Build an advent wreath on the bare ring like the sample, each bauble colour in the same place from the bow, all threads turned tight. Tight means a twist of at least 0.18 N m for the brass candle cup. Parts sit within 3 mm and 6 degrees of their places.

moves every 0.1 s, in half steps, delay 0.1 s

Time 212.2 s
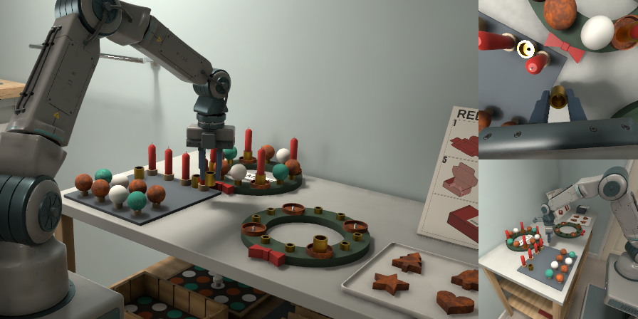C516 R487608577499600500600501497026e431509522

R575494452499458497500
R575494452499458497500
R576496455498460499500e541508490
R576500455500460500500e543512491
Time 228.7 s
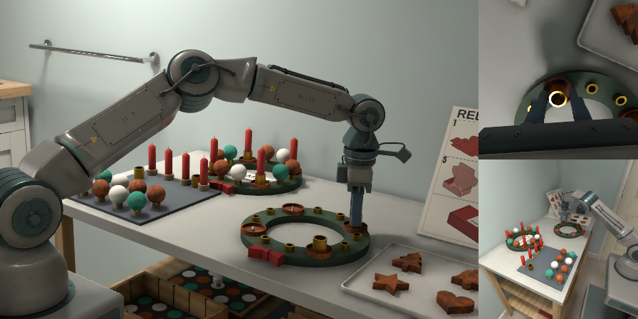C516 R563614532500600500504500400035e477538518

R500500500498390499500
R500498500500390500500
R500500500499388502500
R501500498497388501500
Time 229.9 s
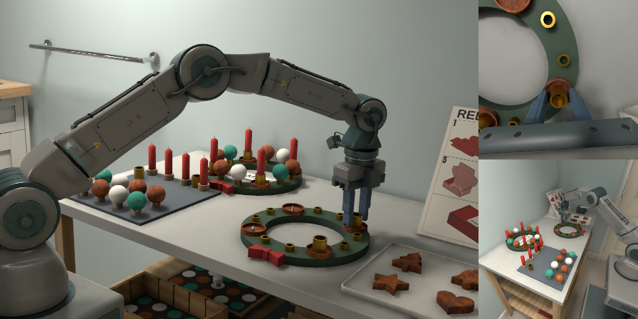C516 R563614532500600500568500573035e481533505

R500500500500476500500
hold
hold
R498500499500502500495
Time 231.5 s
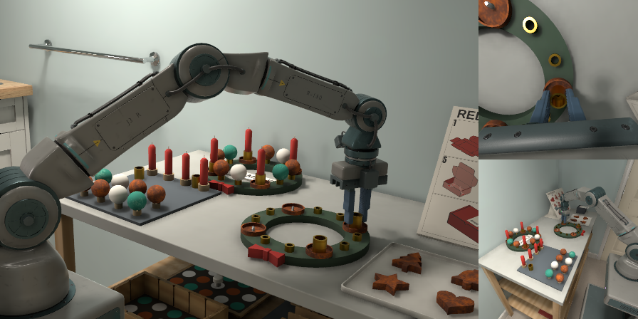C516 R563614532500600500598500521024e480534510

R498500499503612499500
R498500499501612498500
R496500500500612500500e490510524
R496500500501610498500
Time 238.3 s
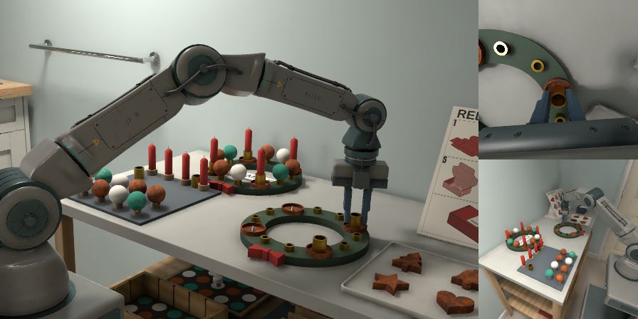C516 R563614532500600500596500472024e479536512

R498500499501612498500
R498500499503612499500
R498500499503612499500
R498498499501612498500e490512524
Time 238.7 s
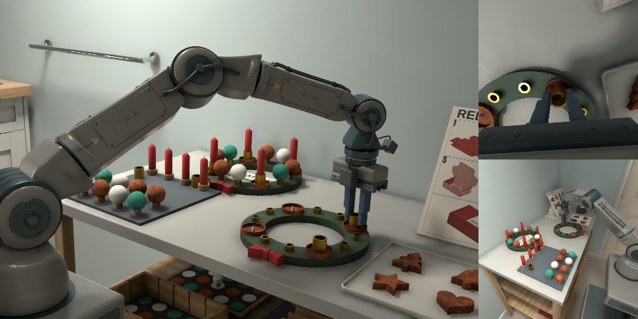C516 R563614532500600500547500412024e478537516

R497498501500612500500
R497498501502610501500
R497498501503610499500
R497498501503612499500
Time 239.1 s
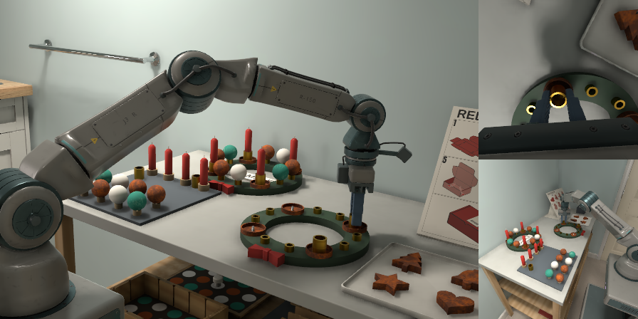C516 R563614531500600500471500404024e477540520

R497498501503612499500
R497498501503592499500e494512517
R497498501503564499500
R497498501503544499500
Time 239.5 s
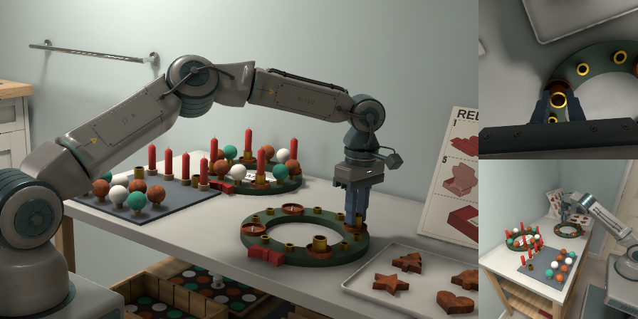C516 R563614531500600499416500446024e476543523

R497498501503538499500
R497498501503536499500
R497498501501536498500
R497498501501536498500
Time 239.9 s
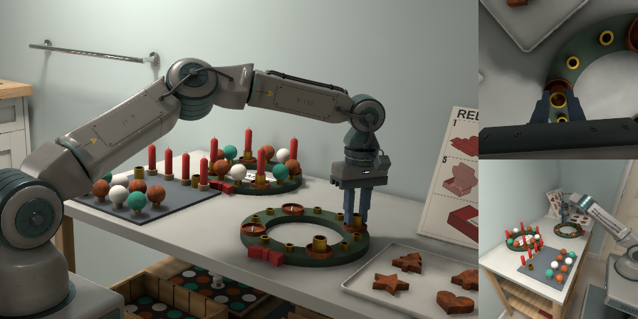C516 R563614531500600499404500471024e476544524

R497498501501536498500
R497498501503536499500
R497498501503536499500
R497498501501530498500
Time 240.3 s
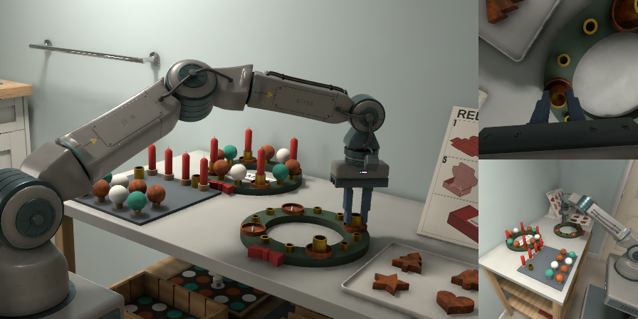C516 R563614531500600500400500496024e476544525

R500498500500492500500
hold
hold
hold
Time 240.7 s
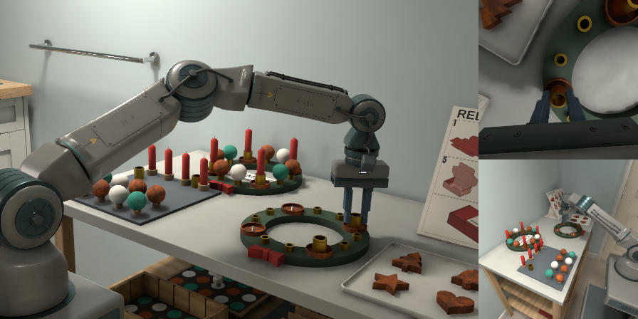C516 R563614531500600500400500496024e476544524

hold
R500500500500506500500
R500500500500512500500
R500500500500512500500
hold
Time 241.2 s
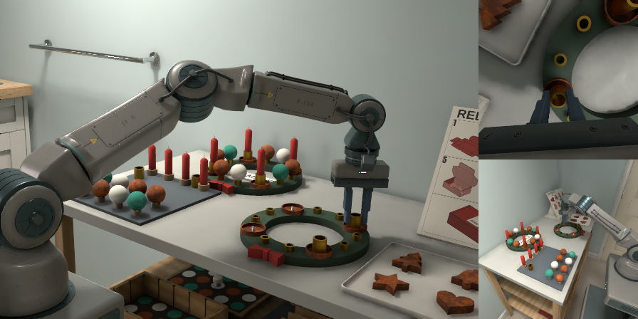C516 R563614531499600500400499500024e476545524

hold
R500500500501502498511
R500496500501500498500
R498484499
R496468500500498500500
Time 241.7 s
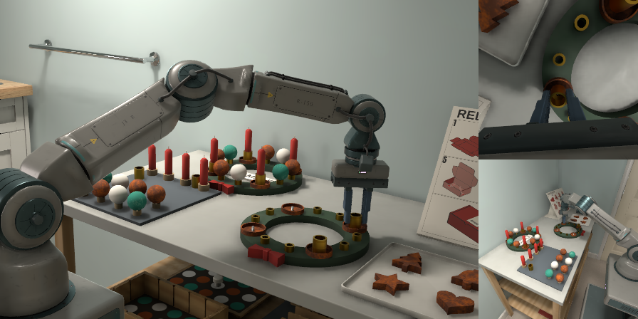C516 R563614531500600500400500501024e476544524

R478446501500492500500
R460444504500484500500
R440452506498474499500
R430464507498466499500
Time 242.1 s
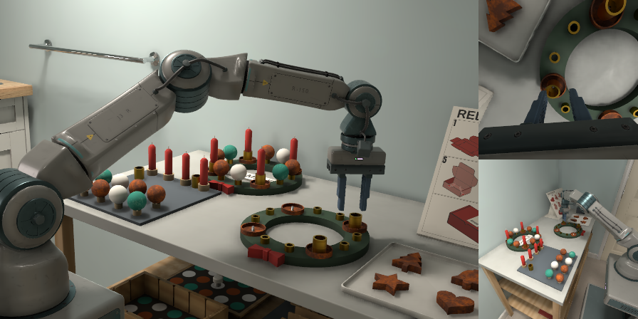C516 R557604532500600500400500493035e468535525

R425476509500462500500e428444515
R422480509500462500500
R420486513499460502500
R422488516499460502500
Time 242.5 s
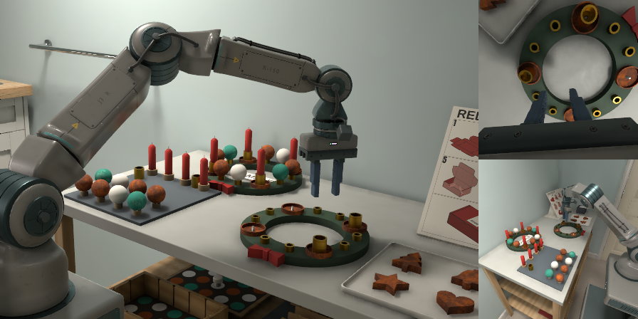C516 R542599534501600500406501467035e453523527

R424490522499460502500
R423490526500462500500
R424492529498462499500
R427494533498462499500
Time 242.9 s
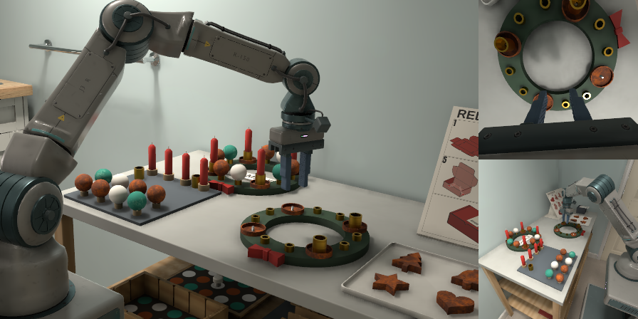C516 R526597538501600500419501442035e440514524

R430498539499460502500
R431500540499460502500
R433500541500462500500e454482491
R433500546500462500500
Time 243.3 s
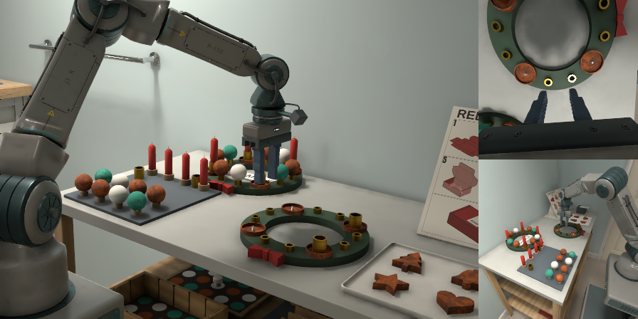C516 R512596546501600500438500421035e430509522

R434502547500460500500
R436504548499460502500
R435506550500462500500
R436508552500462500500
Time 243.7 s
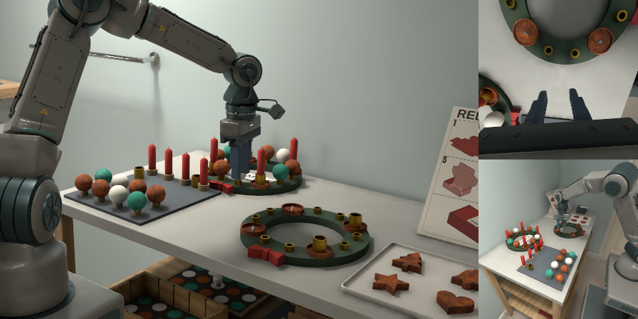C516 R498597556501600500462500407035e423506520

R437508551500462500500
R440508553499460502500
R440508553499460502500
R440508553500460500500
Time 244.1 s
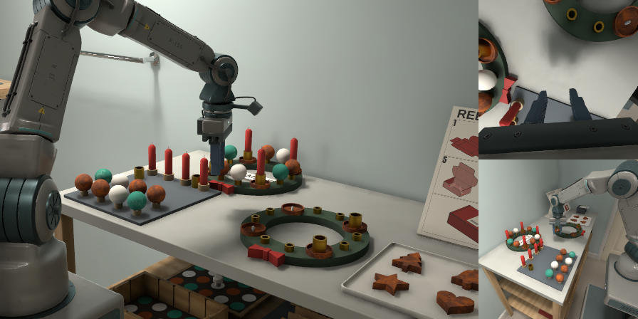C516 R485599566501600500490500401035e418505519

R440508553500462500500
R442510554500462500500
R441512556500460500500e479508515
R441512556500460500500e478510517
